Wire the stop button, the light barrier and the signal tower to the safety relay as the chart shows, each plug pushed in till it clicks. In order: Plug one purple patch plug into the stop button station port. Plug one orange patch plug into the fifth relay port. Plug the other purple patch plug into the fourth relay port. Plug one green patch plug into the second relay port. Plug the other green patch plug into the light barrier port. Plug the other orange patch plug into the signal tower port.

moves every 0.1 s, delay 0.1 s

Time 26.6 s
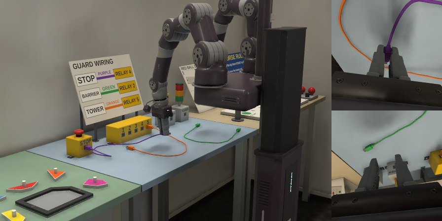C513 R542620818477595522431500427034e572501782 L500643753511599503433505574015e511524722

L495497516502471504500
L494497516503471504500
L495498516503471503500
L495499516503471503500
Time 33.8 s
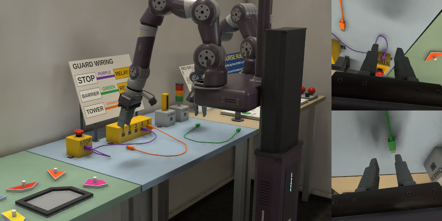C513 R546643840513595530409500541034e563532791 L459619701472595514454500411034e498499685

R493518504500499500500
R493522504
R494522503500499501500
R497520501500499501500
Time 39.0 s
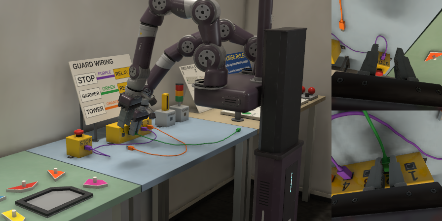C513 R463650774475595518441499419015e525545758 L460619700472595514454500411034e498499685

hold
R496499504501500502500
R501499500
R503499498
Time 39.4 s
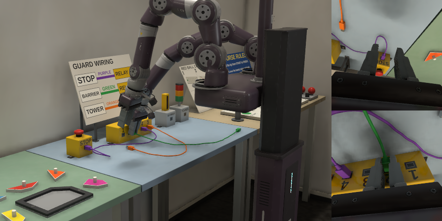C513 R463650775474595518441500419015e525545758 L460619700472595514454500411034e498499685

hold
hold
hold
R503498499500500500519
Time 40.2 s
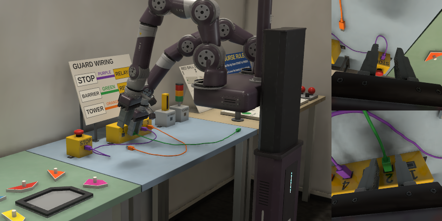C513 R463650774473595519441500419034e526544758 L459619701472595514454500411034e498499685

R510487500
R519481501498504502500
R530481505496511505500
R540485509493518508500
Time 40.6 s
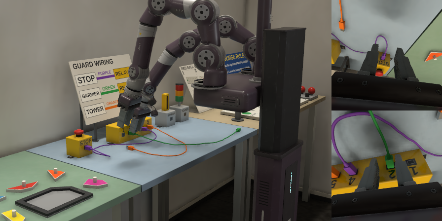C513 R469645775472594518438497422034e531535758 L459620701472595514454500411034e498499685

R548489512490523509500
R552493514488524509500
R553495516489524507500
R554497518490523504500
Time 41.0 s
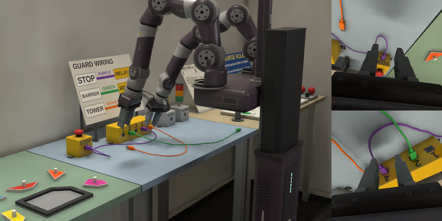C513 R488640780465593515418477448034e548528762 L459620701472595514454500411034e498499685

R555499518491521501500
R555500518492519499500
R555500519494519498500
R556500519495518497500
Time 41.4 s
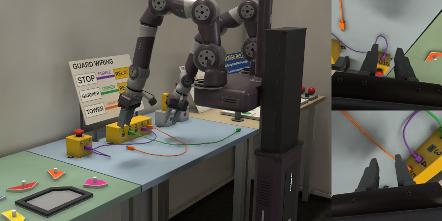C513 R511639788468594513407471478034e559522768 L459620701472595514454500411034e498499685

R557501519496517495500e519490512
R557502520497517493500e518493512
R556502520498517493500e520495511
R556502520500516493500
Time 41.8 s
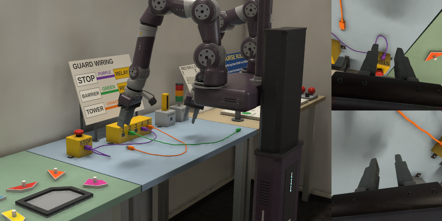C513 R534640796477596515403477503034e566518774 L459619701472595514454500411034e498499685

R557502520501515492500
R558501522502515491500
R560501523503515490500
R559503519503514490500
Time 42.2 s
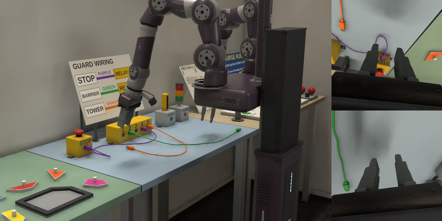C513 R557640805491598519404486525034e572515785 L460619701472595514454500411034e498499685

R558504519503514491500
R557503518504514492500
R556503516504513492500
R550502514504511492500
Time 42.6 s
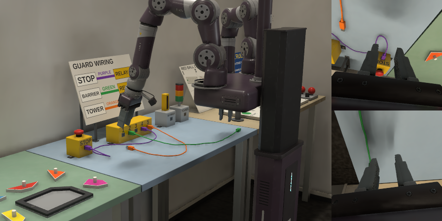C513 R581642813506597523410495543034e581516796 L459620701472595514454500411034e498499685

R541502512503508493500
R528501508502505495500
R513500503
R504499500501501499500
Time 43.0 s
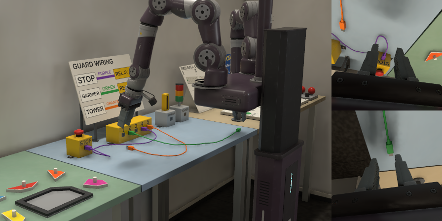C513 R595643818515596525414500551034e587518800 L460619701472595514454500411034e498499685

hold
hold
R497507502
R494516504
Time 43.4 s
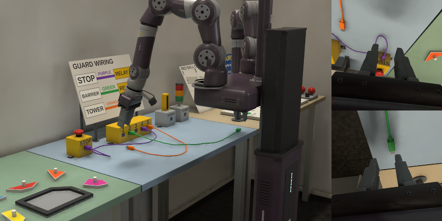C513 R596643818515595525414500552034e587519801 L459619701472595514454500411034e498499685

R494521504
R495522503
R497521502
R499517501
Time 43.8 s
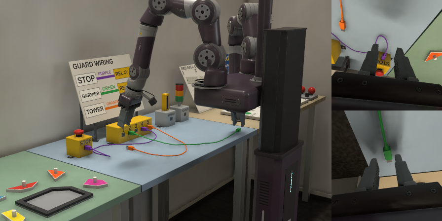C513 R593652820516595525415500552034e584529804 L459619701472595514454500411034e498499685

R500512500
R500508499501500500466
R500504499
hold
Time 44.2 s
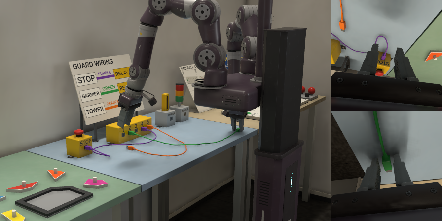C513 R593657820516595526415500552015e584533805 L460619701472595514454500411034e498499685

hold
R500499499
R498491500499498500500
R495482500498494499500
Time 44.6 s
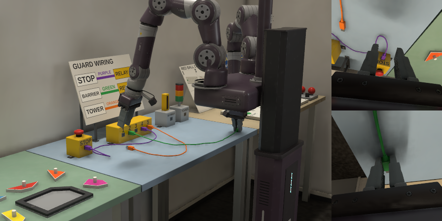C513 R592656820516595526414500551015e584531804 L460619701472595514454499411034e498499685

R487477502496487498500
R479476503494479497500
R471479504492474497500
R466483505492472498500
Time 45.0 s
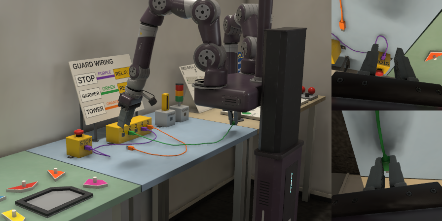C513 R584647821513597522403507525015e578521805 L460619701472595514454500411034e498499685

R461487507493471500500
R457489508494471501500
R453492508496471503500
R450495509497470504500
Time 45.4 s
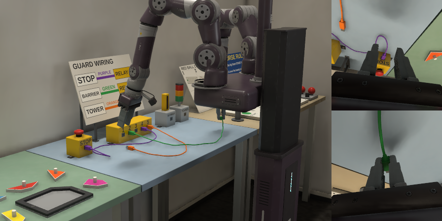C513 R566643825504598517402507482015e568516806 L459619701472595514454499411034e498499685

R448498510499470505500
R446500512501471506500
R445503513503471507500
R445505514505472507500
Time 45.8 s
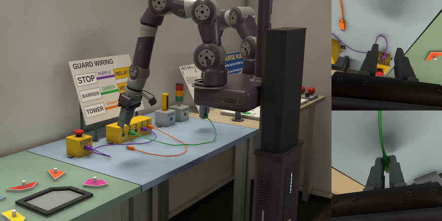C513 R543644829490598516418501443015e562521801 L459619701472595514454500411034e498499685

R449508514505475506500
R454510513505479505500
R464511511504486504500
R474510509502492503500
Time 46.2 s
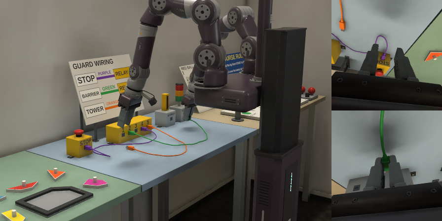C513 R524649835478596517439501421015e559533797 L459619701472595514454500411034e498499685

R486506505
R496501501501499501500
hold
hold
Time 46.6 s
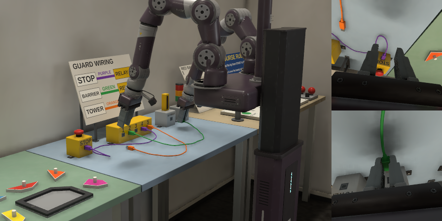C513 R521650836476596518441500419015e558536797 L459619701472595514454500411034e498499685

R496499502
R492498505
R490498507
R491498507
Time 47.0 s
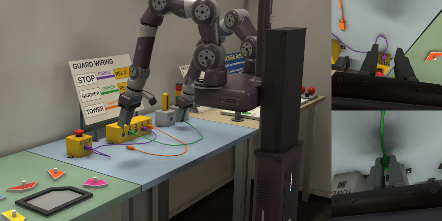C513 R518650838476596518441500419015e556536798 L459619701472595514454500411034e498499685

R492498505
R494498504
R495499504
R495499504
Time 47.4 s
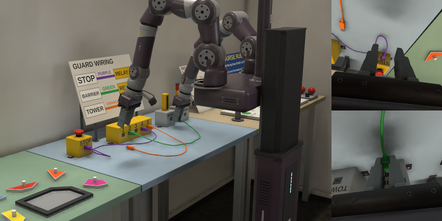C513 R515650840476596518441500419015e554537800 L459619701472595514454500411034e498499685

R494499504
R494499504
R493498505
R492498506
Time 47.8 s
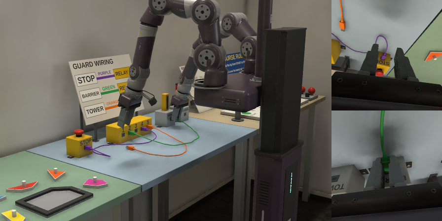C513 R512650842477596517441500419015e552538801 L460619701472595514454500411034e498499685

R492499507
R490499508
hold
hold
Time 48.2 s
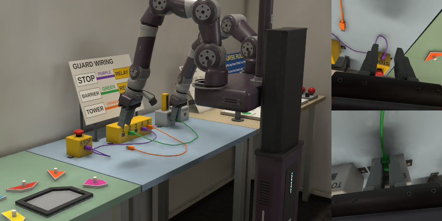C513 R511650842478596517441500419015e551539801 L460619701472595514454500411034e498499685

R498499502
R502499499
R503498498
hold
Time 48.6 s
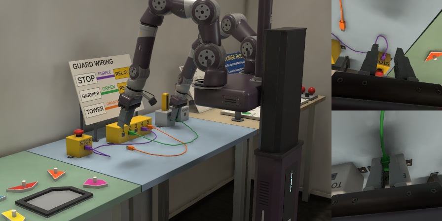C513 R511650842476596518441500419015e552538801 L459620701472595514454500411034e498499685

hold
hold
R502498498500500500519
hold
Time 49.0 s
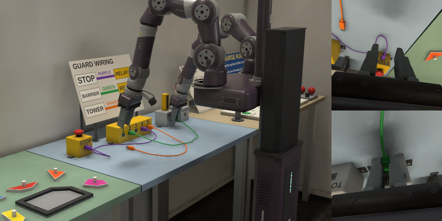C513 R512650842476596518441500419032e552538801 L459619701472595514454500411034e498499685

hold
hold
R501499499
R502491495
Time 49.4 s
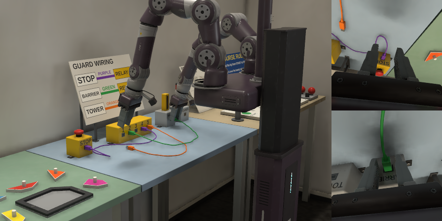C513 R512650842476596518441500419034e552538801 L459619701472595514454500411034e498499685

R501482488
R496479475497500498500
R491482462494500496500
R485487454493500496500
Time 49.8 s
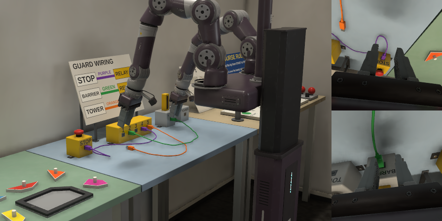C513 R510642832479597514441499419034e550528796 L460619701472595514454500411034e498499685

R480491451493500496500
R478494450494500497500
R477497450496500498500
R476498451
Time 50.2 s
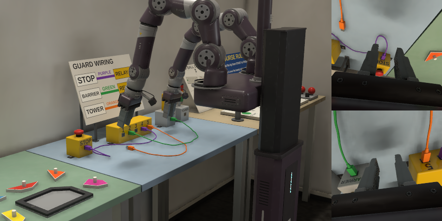C513 R501640812484598507441496420034e542524786 L459619701472595514454500411034e498499685

R476499451
R475500451499500501500
R475500451500500502500
R475500452501500502500
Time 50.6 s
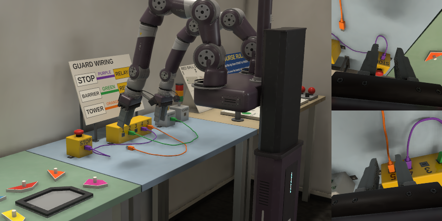C513 R491640791483598508440496420034e535523773 L459619701472595514454500411034e498499685

R475501452502500502500
R474502452503500503500
R475502452503500503500
R475502452503500503500
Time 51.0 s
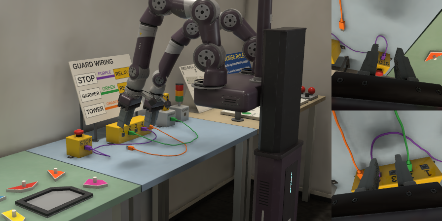C513 R480641771480597512440498420034e531527758 L459619701472595514454500411034e498499685

R476502453503500504500
R477502455503500504500
R479502457503499503500
R483502464503499503500
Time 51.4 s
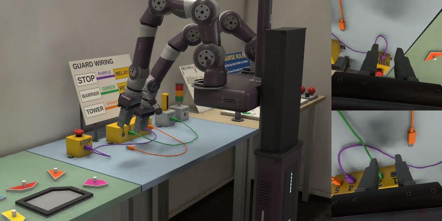C513 R470642752476596517441500420034e529533745 L459620701472595514454500411034e498499685

R487502472
R493501485
R498499495500500501500
hold
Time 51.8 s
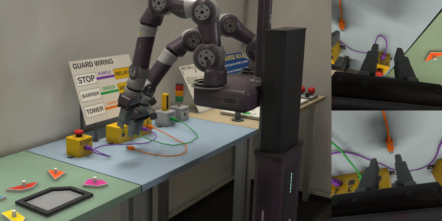C513 R466643744475595519441500420034e528537740 L459620701472595514454500411034e498499685

hold
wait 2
R502499501
R502499502
hold
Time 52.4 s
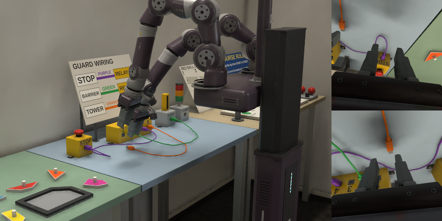C513 R466643744474595519441500419034e528537740 L459620701472595514454500411034e498499685

hold
hold
R499507497
R497516495
R497522495
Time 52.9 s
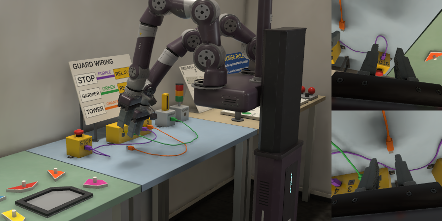C513 R466645744475595519441500419034e527540739 L459619701472595514454500411034e498499685

R498523497
R499521498500500501500
R500518499
R501513500
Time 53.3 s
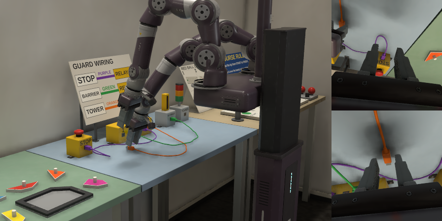C513 R464655742474595519441500420034e526550738 L459620701472595514454500411034e498499685

R501508500
R501504500
hold
hold
